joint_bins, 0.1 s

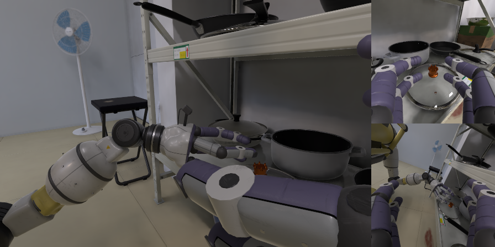R joints 3 41 37 131 131 -77 18, 488 -364 295, 22 97 -7, 91 -18 37, 202, tips 29 -117 235, 29 116 235, -29 116 235, -29 -116 235. L joints 26 0 -25 118 -150 50 -112, 786 -89 98, 66 -73 -19, -74 -67 0, 69, tips 29 47 235, 29 -48 235, -29 -47 234, -29 48 234. Torso joints 103. Camera 285 -424 352, 63 73 -26, 75 -66 -3

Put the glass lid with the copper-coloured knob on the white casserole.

128 128 128 128 128 128 128 255 128 128 128 128 128 128 128 128 128 128 128 128 131 126 127 122 127 125 127 83 128 128 128 128 128 128 128 129 128 128 127 128 128
